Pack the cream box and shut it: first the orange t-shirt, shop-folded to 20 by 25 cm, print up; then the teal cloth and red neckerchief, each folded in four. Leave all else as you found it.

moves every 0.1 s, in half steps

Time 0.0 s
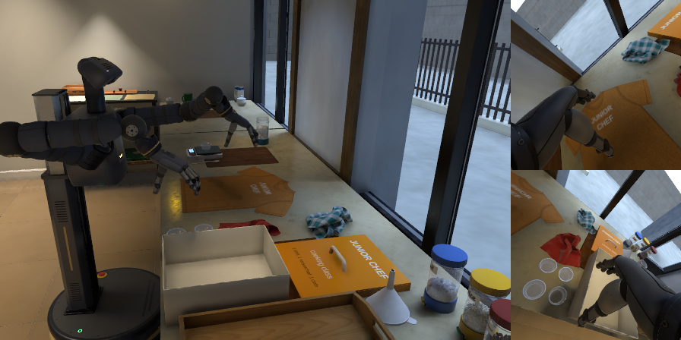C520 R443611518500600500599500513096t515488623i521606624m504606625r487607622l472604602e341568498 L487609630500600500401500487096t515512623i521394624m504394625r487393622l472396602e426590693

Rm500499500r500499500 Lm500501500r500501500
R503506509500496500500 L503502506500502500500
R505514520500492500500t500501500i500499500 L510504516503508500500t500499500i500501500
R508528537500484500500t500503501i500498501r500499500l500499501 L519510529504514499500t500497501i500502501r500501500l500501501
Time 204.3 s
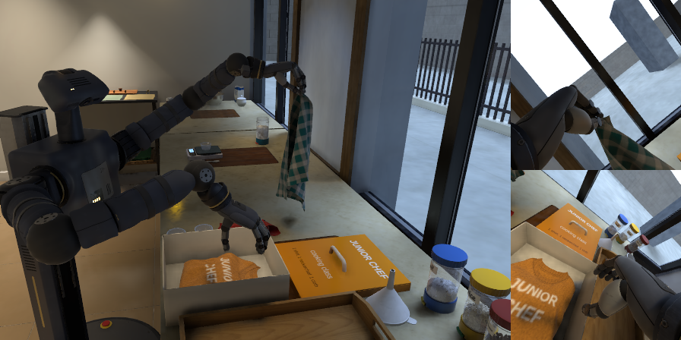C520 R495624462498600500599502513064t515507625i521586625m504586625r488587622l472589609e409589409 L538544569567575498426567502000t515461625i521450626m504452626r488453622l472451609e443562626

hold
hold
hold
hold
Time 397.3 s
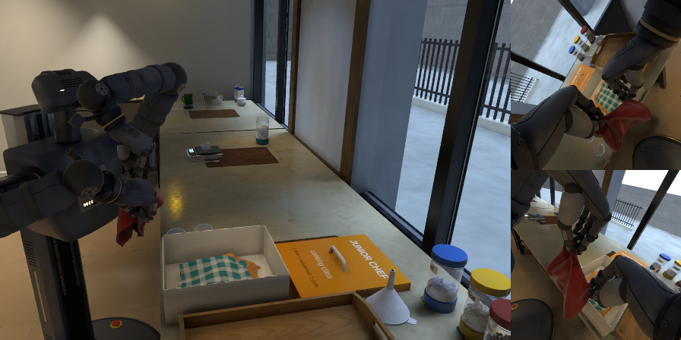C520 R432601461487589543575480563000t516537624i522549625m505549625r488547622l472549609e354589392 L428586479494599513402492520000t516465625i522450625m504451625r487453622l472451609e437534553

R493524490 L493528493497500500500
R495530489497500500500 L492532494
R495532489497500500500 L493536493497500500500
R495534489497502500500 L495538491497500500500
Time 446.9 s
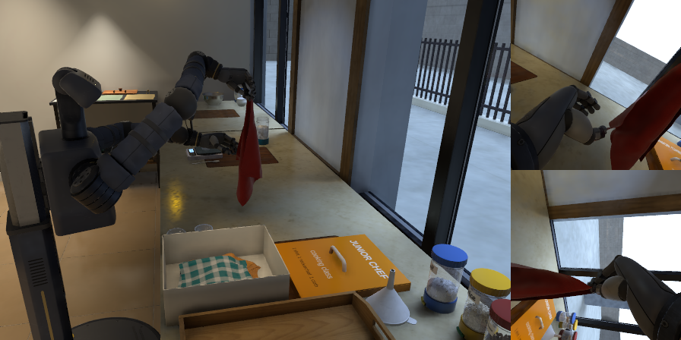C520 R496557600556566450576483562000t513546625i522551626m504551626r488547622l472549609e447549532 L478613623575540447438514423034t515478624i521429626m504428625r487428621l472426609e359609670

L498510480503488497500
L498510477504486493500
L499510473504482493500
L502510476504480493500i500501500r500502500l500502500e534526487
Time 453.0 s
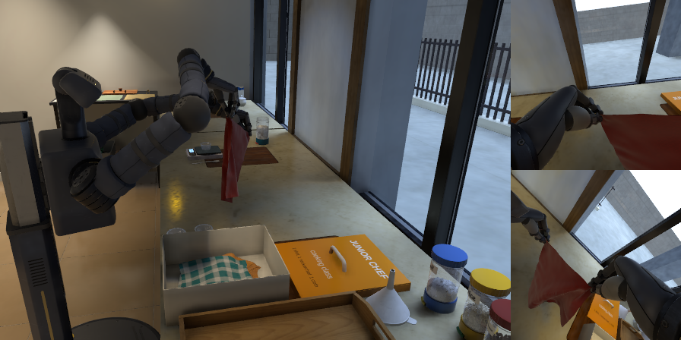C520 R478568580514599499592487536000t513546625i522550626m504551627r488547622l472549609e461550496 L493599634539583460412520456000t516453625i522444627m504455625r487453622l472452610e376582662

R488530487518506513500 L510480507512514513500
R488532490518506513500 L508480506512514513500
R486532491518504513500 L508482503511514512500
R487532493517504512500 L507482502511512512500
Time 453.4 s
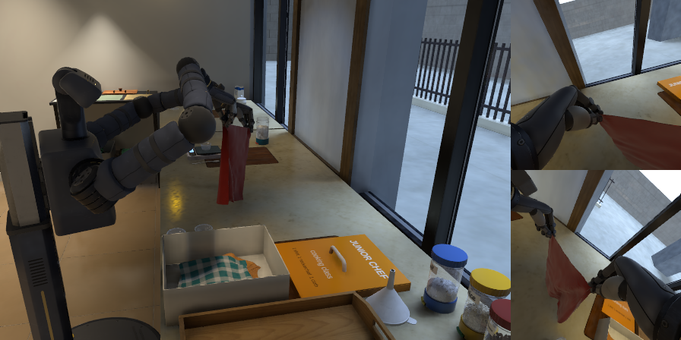C520 R475574578505599512595491531000t513546625i522550626m504551627r488547622l472549609e465555490 L495595635526589464407514467000t516453624i522444627m504455625r487453622l472452610e383579658

R489532494517506512500 L506482500512512513500
R489532494517506512500 L506482500512514513500
R489532494517504512500 L507482499511514512500
R489534494517504512500 L508482500511512512500
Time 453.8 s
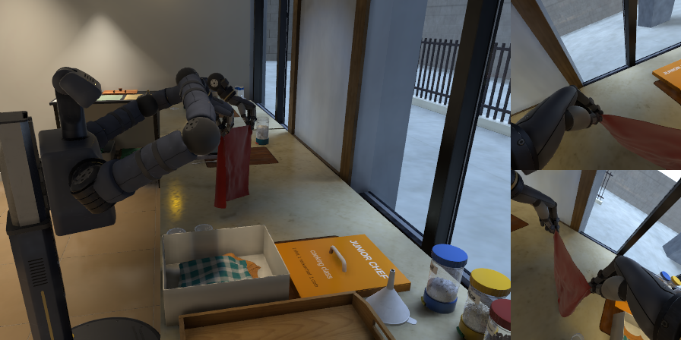C520 R472581578498597524596496527000t513546625i522550626m504551627r488547622l472549609e468561484 L495592636514594469403507478000t516453624i522444627m504455625r487453622l472452610e389575652

R490532496517504512500 L506484500511510512500
R493528496515504510500 L503486500510510510500
R494522497513504507500 L501488499507508507500
R493516498507502504500 L501492499506506506500
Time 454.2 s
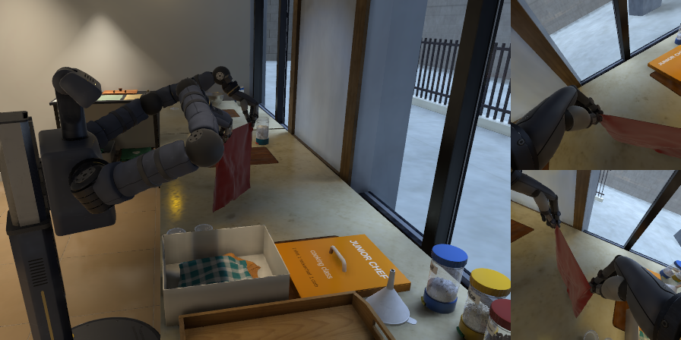C520 R470587577492593535597500523000t513546625i522550626m504551627r488547622l472549609e471566480 L496589636505597475401501485000t516453624i522444627m504455625r487453622l472452610e395572646

R496508498503500503500
hold
hold
hold
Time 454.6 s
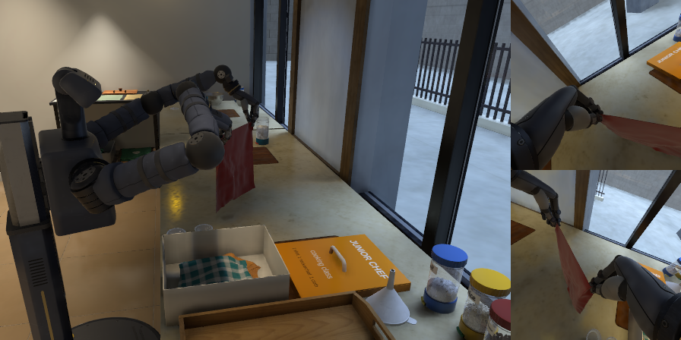C520 R470588577491593536597501523000t513546625i522550626m504551627r488547622l472549609e471567479 L496589636503597476401500486000t516453624i522444627m504455625r487453622l472452610e396571645

hold
hold
hold
hold
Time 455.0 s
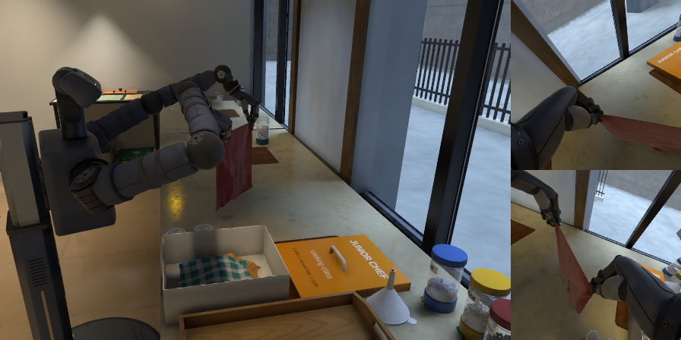C520 R470588577491593536597501523000t513546625i522550626m504551627r488547622l472549609e471567479 L496589636503597476401500486000t516453624i522444627m504455625r487453622l472452610e396571645

hold
hold
hold
hold
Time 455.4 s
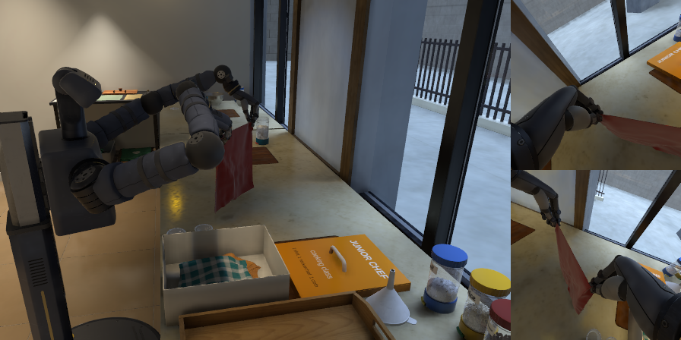C520 R470588577491593536597501523000t513546625i522550626m504551627r488547622l472549609e471567479 L496589636504597476401500486000t516453624i522444627m504455625r487453622l472452610e396571645

hold
hold
hold
hold
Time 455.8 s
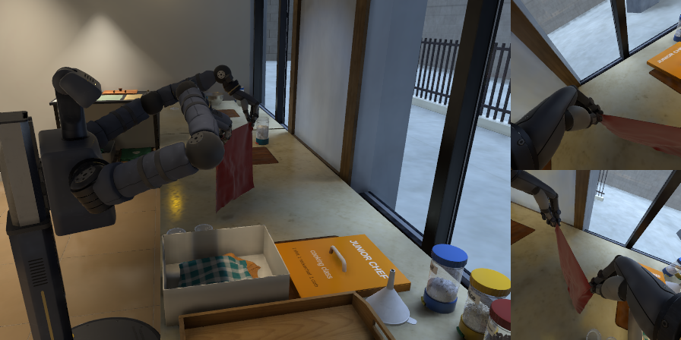C520 R470588577491593536597501523000t513546625i522550626m504551627r488547622l472549609e471567479 L496589636504597476401500486000t516453624i522444627m504455625r487453622l472452610e396571645

hold
hold
hold
hold
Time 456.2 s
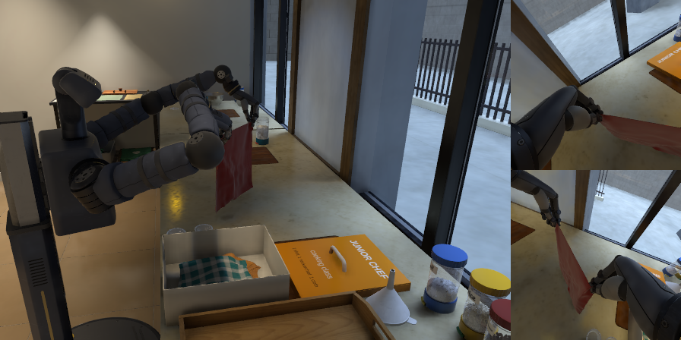C520 R470588577491593536597501523000t513546625i522550626m504551627r488547622l472549609e471567479 L496589636504597476401500486000t516453624i522444627m504455625r487453622l472452610e396571645

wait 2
R500502500 L500500500
R500508500 L500508500
R500518500501500499500 L503518500
R501528499 L503528500
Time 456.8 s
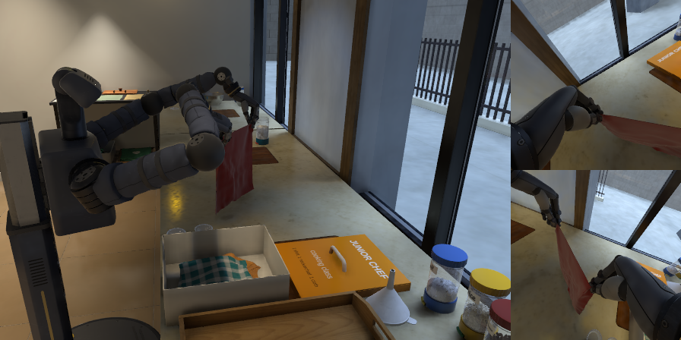C520 R470591577491593537597500524000t513546625i522550626m504551627r488547622l472549609e471568479 L496591636503597476401500486000t516453624i522444627m504455625r487453622l472452610e396572645

R501536499 L503534500500502500500
R501538499 L500538500e495510513
R500540500 L500540500
R500538500 L500536500
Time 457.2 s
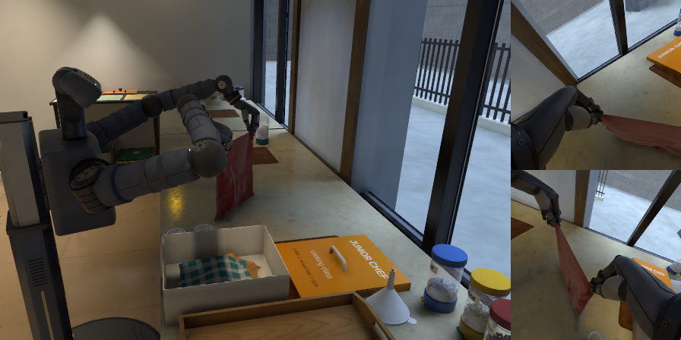C520 R470599577491593537597500524000t513546625i522550626m504551627r488547622l472549609e473572477 L497599636503597476401500487000t516453624i522444627m504455625r487453622l472452610e395575648

R500534500 L500534500
R494530503 L494528503
R486524505503500500500 L487524507500502500500
R474520511504498502500 L474520514500504500500
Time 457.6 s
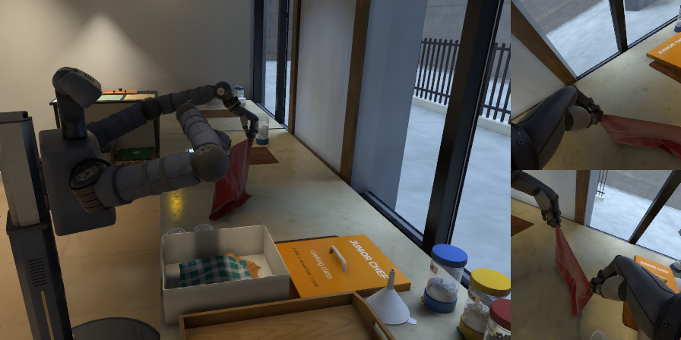C520 R469605578491592537597500523000t513546625i522550626m504551627r488547622l472549609e474575478 L496605636503597476401500488000t516453624i522444627m504455625r487453622l472452610e393579651

R464518515504498502500 L466518516499504501500
R461518517503498500500 L461518517499504501500
R463520516503498500500 L463520516500504500500
R467522515 L466522516500504500500
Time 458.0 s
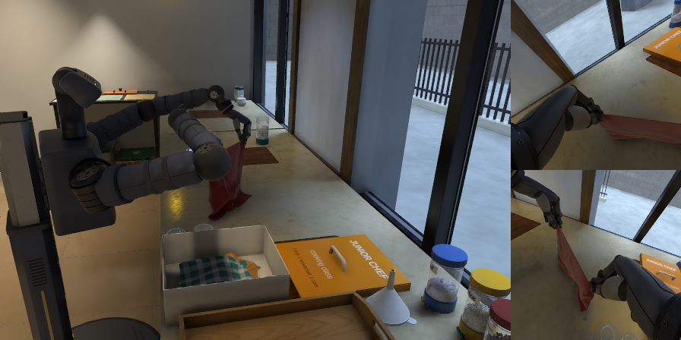C520 R461609581490591540597500525000t513546625i522550626m504551627r488547622l472549609e475576482 L488609640502597476400500491000t516453624i522444627m504455625r487453622l472452610e385582657

R469524513503498500500 L470522515500504500500
R471524513503498500500 L471524513501504501500
R470526512 L470526512501504501500
R470526512503500503500e502502523 L470526512
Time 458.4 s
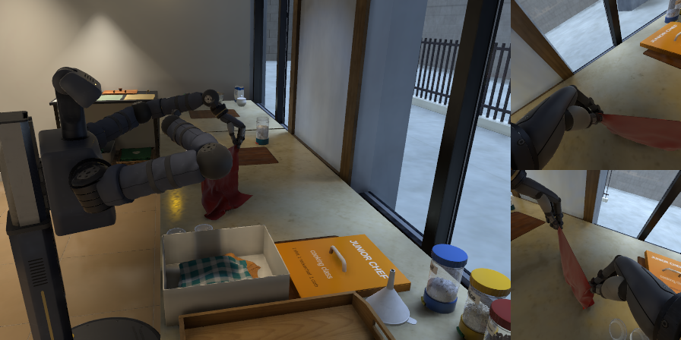C520 R454615584489591541597500526000t513546625i522550626m504551627r488547622l472549609e475577487 L481615643501597477400500494000t516453624i522444627m504455625r487453622l472452610e379585662

R471528513504498502500 L471526513500504500500
R473526512 L471526513
R473526512 L471526513503504500500e467508515
R470526512501498501500 L471526513503504500500
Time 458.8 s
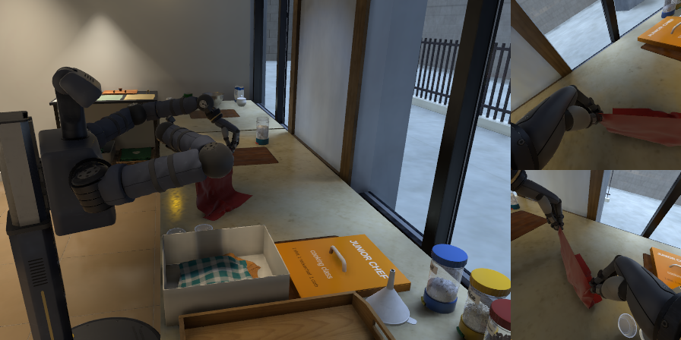C520 R449620587489590542596500527000t512546625i522550626m504551627r488547622l472549609e476579493 L475620646501597478400500496000t516453624i522444627m504455625r487453622l472452610e373588665

R470526512 L473526512
R473526512503498500500 L473526512500502500500
R473528512503498500500 L473526512500504500500
R473528512503498500500 L471528513501504501500
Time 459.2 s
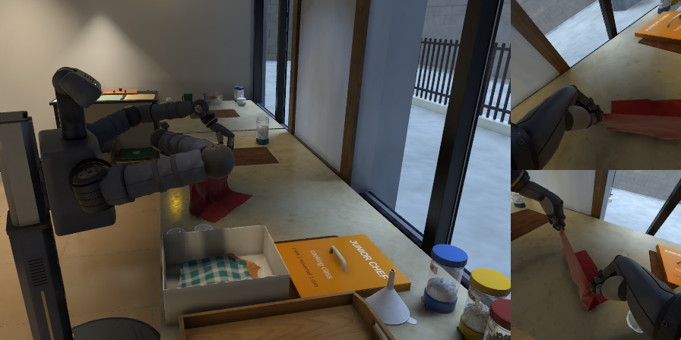C520 R442627590487589544596500529000t512546625i522550626m504551627r488547622l472549609e476581499 L469626649500598478400500499000t516453624i522444627m504455625r487453622l472452610e366591668

R473526512503498500500 L473526512501504501500
R474524511e499510528 L474526511
R479524509501498501500e497508525 L477522511500502500500
R481518507e498506518 L483516508500502500500
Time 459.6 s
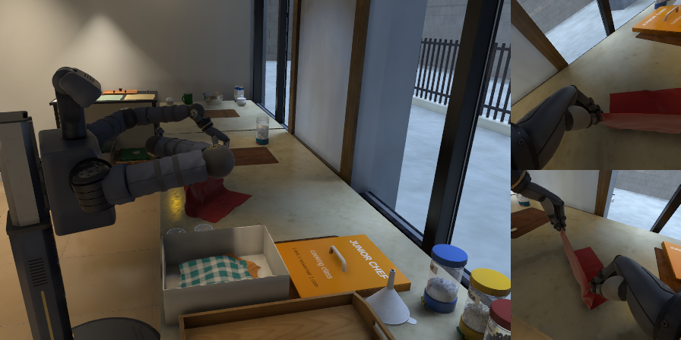C520 R437631592487589545596500530000t512546625i522550626m504551627r488547622l472549609e476584506 L464631651500598479400500500000t516453624i522444627m504455625r487453622l472452610e361594670

R487512504e500504511 L487512504
R493506501501500501500
L499502501
hold
hold
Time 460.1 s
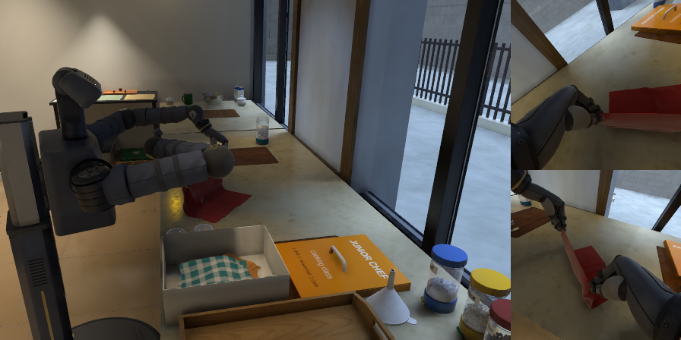C520 R436633593486588545595500530000t512546625i522550626m504551627r488547622l472549609e475584507 L462633651499598479400500501000t516453624i522444627m504455625r487453622l472452610e359595670

R500500500
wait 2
R503500497 L506500497
R504502496 L510502493
R509506495 L517506489501500501500
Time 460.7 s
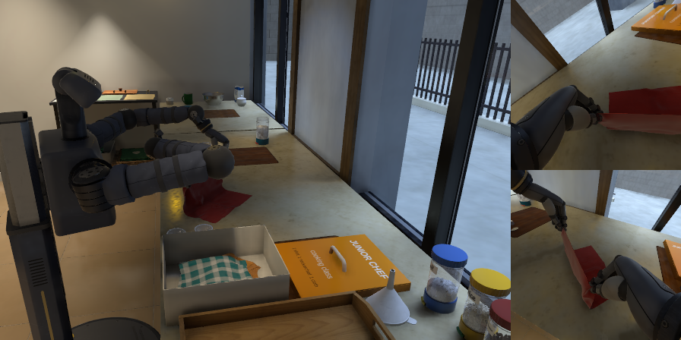C520 R436633592486588545595500530000t512546625i522550626m504551627r488547622l472549609e476585507 L464633651499598479400500501000t516453624i522444627m504455625r487453622l472452610e360595670

R512508492 L523508486
R514512489499500501500 L526510484501502504500
R519516488 L527514485
R522518488497502503500 L527518485501500504500e531496489
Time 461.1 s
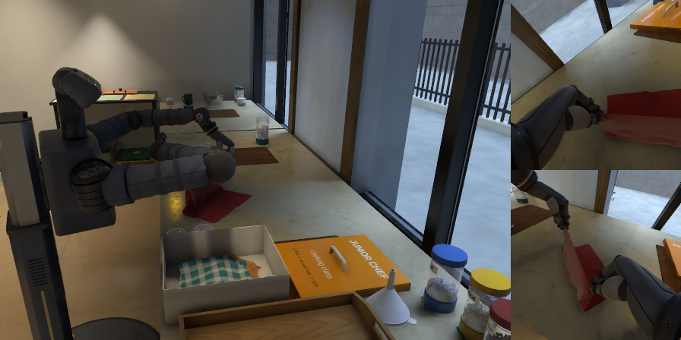C520 R440636590485588544595501530000t512546625i522550626m504551627r488547622l472549609e477587503 L469636647497598480400497502000t516452624i522444627m504455625r487453622l472452610e367595668

R523522489497502503500 L526522486501500507500
R524524488497502503500 L524522488501500507500
R526526486497502503500 L523528489503502506500
R526526486497502503500 L523528489501502504500
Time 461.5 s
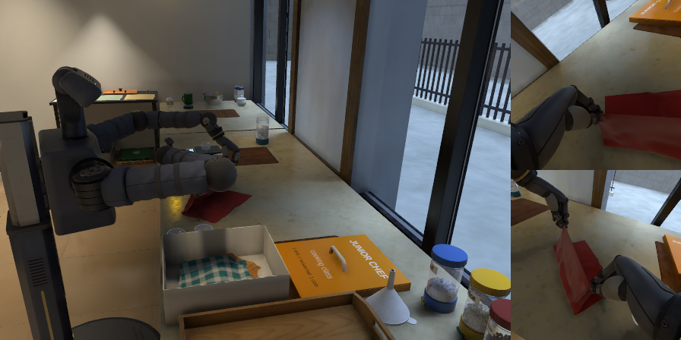C520 R445642588484589542596504528000t512546625i522550626m504551627r488547622l472549609e478590497 L474641645492598481400492503000t516452624i522444627m504455625r487453622l472452610e374595666

R524528488497502503500 L524528488501500504500
R524526488497502503500 L524526488501500504500
R524526488497502503500 L524526488500502506500
R524526488497502503500 L524526488501502507500
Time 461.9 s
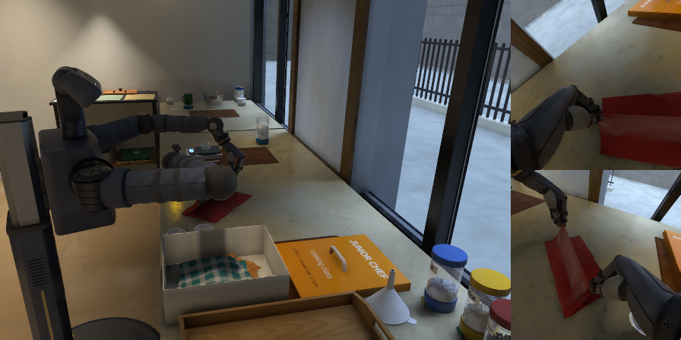C520 R450648585482590540596507527000t513546625i522550626m504551627r488547622l472549609e478594492 L479647642487597481401488503000t516452624i522444627m504455625r487453622l472452610e381597662

R524524488497502503500e501506477 L524524488503500506500
R523524489498502504500 L526524489503500506500
R523524489 L523524489500500506500
R523524489497502503500 L524526488500502506500
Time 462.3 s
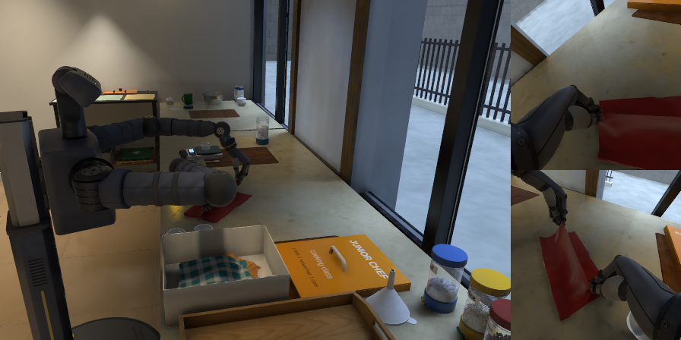C520 R455653583481590539596509526000t513546625i522550626m504551627r488547622l472549609e478596487 L484653640483597482401483504000t516452624i522444627m504455625r487453622l472452610e389599658

R524524488497502503500 L524526488503502506500
R522524488497502503500 L524524488503502506500
R522524488497502503500 L523524489503500506500
R520522489497502503500 L522524488501500504500
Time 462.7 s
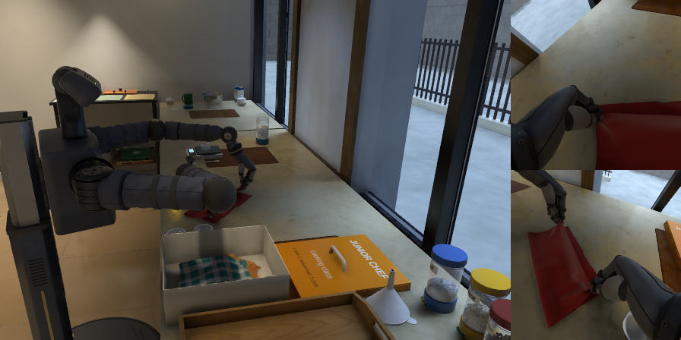C520 R460658580479590538596512524000t513546625i522550626m504551627r488547622l472549609e478599483 L489657638479596483402479504000t516452624i522444627m504455625r487453622l472452610e396602652

R519520491 L519522491501500504500
R516516493499502501500 L516516493501500504500
R510512496 L511510495
R503506497499500501500
